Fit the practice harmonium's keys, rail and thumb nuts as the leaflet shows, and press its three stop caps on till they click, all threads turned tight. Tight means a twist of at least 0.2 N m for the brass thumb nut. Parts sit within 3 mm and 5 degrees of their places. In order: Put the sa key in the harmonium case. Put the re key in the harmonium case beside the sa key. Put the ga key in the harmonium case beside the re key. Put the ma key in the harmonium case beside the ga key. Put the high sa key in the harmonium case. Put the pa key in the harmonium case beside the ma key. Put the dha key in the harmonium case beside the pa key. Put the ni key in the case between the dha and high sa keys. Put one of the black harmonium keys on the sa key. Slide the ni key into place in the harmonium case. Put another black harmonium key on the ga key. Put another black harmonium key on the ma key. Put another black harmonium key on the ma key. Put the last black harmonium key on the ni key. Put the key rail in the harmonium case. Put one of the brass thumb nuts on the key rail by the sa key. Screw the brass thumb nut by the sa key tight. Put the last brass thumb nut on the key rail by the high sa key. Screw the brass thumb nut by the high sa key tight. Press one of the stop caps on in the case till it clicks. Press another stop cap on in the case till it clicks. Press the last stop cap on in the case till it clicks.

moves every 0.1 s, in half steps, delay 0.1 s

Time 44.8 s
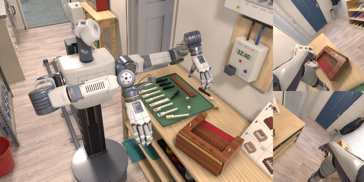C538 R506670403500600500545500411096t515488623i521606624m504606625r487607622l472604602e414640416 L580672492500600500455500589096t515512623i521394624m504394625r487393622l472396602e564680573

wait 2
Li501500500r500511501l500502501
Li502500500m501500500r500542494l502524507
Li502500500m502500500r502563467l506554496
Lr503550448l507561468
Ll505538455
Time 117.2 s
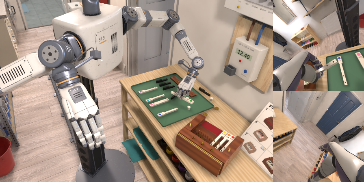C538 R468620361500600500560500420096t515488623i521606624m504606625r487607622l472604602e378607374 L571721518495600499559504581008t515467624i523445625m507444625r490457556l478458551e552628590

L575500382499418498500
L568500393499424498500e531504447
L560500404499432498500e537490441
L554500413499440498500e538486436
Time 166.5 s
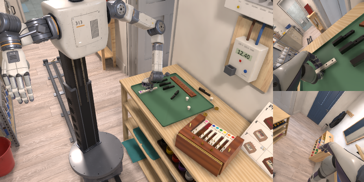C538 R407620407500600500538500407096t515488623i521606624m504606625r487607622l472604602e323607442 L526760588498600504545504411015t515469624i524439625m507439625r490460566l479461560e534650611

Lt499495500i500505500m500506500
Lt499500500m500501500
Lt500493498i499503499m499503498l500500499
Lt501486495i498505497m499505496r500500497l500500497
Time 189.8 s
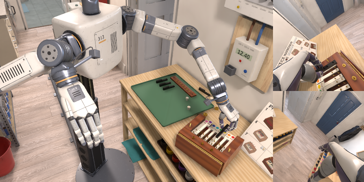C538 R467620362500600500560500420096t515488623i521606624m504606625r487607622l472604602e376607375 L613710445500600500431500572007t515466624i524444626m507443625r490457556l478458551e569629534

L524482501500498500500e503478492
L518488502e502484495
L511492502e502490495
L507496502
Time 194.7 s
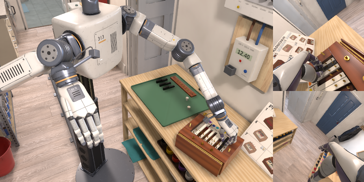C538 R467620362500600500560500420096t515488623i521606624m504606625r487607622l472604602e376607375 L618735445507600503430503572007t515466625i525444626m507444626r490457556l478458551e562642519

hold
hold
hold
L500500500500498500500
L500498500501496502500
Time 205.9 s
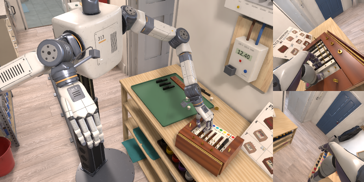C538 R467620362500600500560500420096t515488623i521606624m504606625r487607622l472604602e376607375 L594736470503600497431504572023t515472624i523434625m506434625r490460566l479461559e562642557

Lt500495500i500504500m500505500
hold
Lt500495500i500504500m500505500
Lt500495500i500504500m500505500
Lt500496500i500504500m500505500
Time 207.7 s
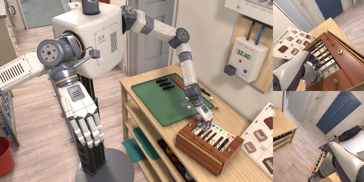C538 R467620362500600500560500420096t515488623i521606624m504606625r487607622l472604602e376607375 L594736470503600497431504572008t515465624i524442625m506442626r491460559l479460553e562642557

L500500500491500493500
L500500500491500493500r499499499l500499499e490512514
L500500500493500494500
L500504500
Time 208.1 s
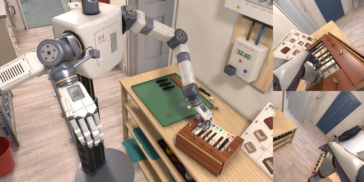C538 R467620362500600500560500420096t515488623i521606624m504606625r487607622l472604602e376607375 L594736470508599491432512572008t515465624i524442625m506442626r490459557l478459552e560645559

L500504500499500498500i499505498r500499499l500499499
L500500500500500500500
hold
hold
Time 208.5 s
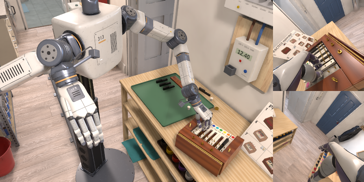C538 R467620362500600500560500420096t515488623i521606624m504606625r487607622l472604602e376607375 L594736470509599491432513572008t515465624i523442625m506442626r490458556l478458551e560645560

hold
hold
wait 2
L502502499
L500504500
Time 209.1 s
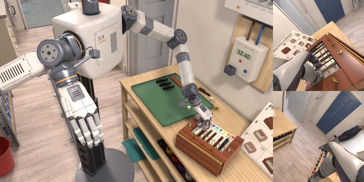C538 R467620362500600500560500420096t515488623i521606624m504606625r487607622l472604602e376607375 L594736470509599491432513572008t515465624i523442625m506442626r490458556l478458551e560645560

L500504500
L500500500
Lt502487496m500508496r500499500
hold
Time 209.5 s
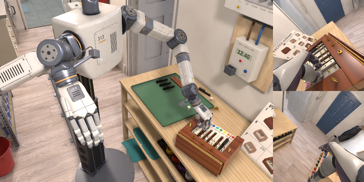C538 R467620362500600500560500420096t515488623i521606624m504606625r487607622l472604602e376607375 L594736470509599491432513572008t515465624i523442625m506442626r490458556l478458551e560645560

hold
hold
hold
Lt501493498i500502499m499504498
Lt499500500i500501500m500501500
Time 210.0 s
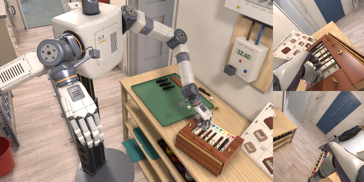C538 R467620362500600500560500420096t515488623i521606624m504606625r487607622l472604602e376607375 L594736470509599491432513572008t515465624i523442625m507442625r490457556l478458551e560645560

Lt500502500i500498500m500498500
Lt500503500i500497500m500497500
hold
Li500499500
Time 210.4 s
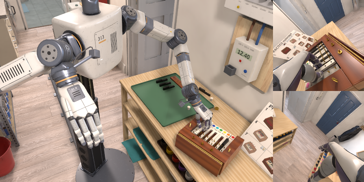C538 R467620362500600500560500420096t515488623i521606624m504606625r487607622l472604602e376607375 L594736470509599491432513572012t515467624i524440625m507440626r490457556l478458551e560645560

Li500501500
hold
Lt500502500
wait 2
L500492500t500504500i500498500m500498500
L500478500t501505501
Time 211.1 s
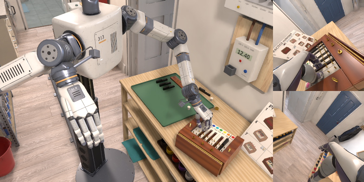C538 R467620362500600500560500420096t515488623i521606624m504606625r487607622l472604602e376607375 L594736470509599491432513572014t515468624i524440625m507439626r490457556l478458551e560645560

L502456499503500501500t500502500i500498500m500497499r500502502l500501502
L502442499506500504500t500499500i500498500m500499500r500503504
L501434497510500509500r500503504l501502506
L501434497512500510500r500501506l500501503
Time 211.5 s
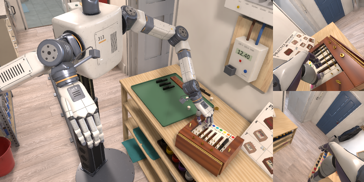C538 R467620362500600500560500420096t515488623i521606624m504606625r487607622l472604602e376607375 L594728470508599492432511572020t515472624i524438625m507436625r490459558l478459552e562640562

L501448497511500511500l501502504
L500468500507500508500l501501503e514462492
L500484500r500500502e510476492
L500494500503500501500r500500502l500500502e503492497
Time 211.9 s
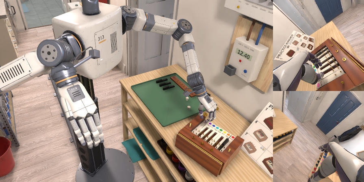C538 R467620362500600500560500420096t515488623i521606624m504606625r487607622l472604602e376607375 L594718470501600499431501572019t515470624i524437625m507436626r490460564l479461557e566631561

hold
hold
hold
Le497510503
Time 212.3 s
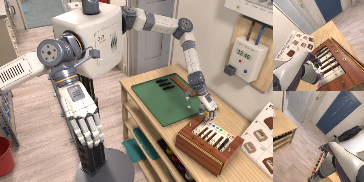C538 R467620362500600500560500420096t515488623i521606624m504606625r487607622l472604602e376607375 L594717470500600500431500572019t515470624i524437625m507436626r490460566l479461559e566630560

Le488528513
Le481542518
L500500500e477548517
Le476546516
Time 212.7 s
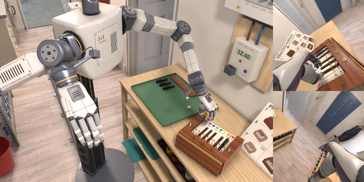C538 R467620362500600500560500420096t515488623i521606624m504606625r487607622l472604602e377607375 L594717470500600500431500572019t515470624i524437625m507436626r490460566l479461559e564634562

Le473550513
Le470550511
Le469550510
Le468550506
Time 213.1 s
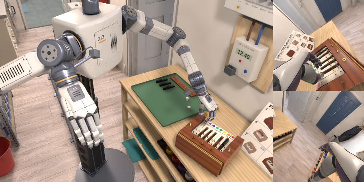C538 R467620362500600500560500420096t515488623i521606624m504606625r487607622l472604602e376607375 L594717470500600500431500572019t515470624i524437625m507436626r490460566l479461559e559644565

Le467552502
Le464552501
Le462552495
Le459554492
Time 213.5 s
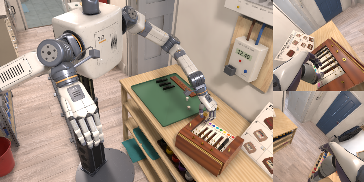C538 R467620362500600500560500420096t515488623i521606624m504606625r487607622l472604602e376607375 L594717470500600500431500572019t515470624i524437625m507436626r490460566l479461559e552655566

Le457554489
Le455554483
Le451554478
Le454550475
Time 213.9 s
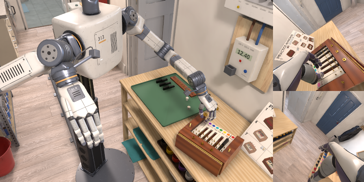C538 R467620362500600500560500420096t515488623i521606624m504606625r487607622l472604602e376607375 L594717470500600500431500572019t515470624i524437625m507436626r490460566l479461559e543666563

hold
Le488512492
hold
hold
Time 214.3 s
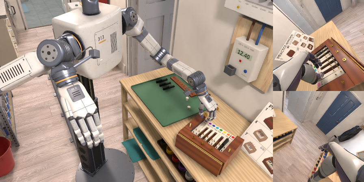C538 R467620362500600500560500420096t515488623i521606624m504606625r487607622l472604602e377607375 L594717470500600500431500572019t515470624i524437625m507436626r490460566l479461559e537672560

hold
hold
B500500493
B500500478
L500500500 B501499460
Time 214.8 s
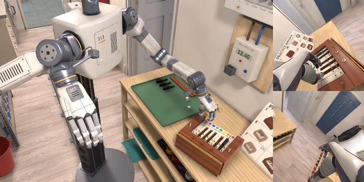C538 R465620362500600500559500419096t515488623i521606624m504606625r487607622l472604602e376607376 L594717468500600500432500573019t515470624i524437625m507436626r490460566l479461559e537672559

B501499447
B501500440
B501500440
B501499447
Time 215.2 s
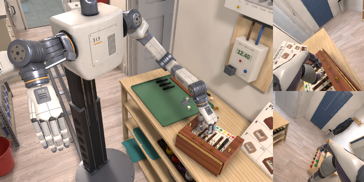C538 R443621359500600500545500411096t515488623i521606624m504606625r487607622l472604602e359607386 L586717443501600500444500583019t515470624i524437625m507436626r490460566l479461559e545672545

B501500463
B500500482
hold
hold
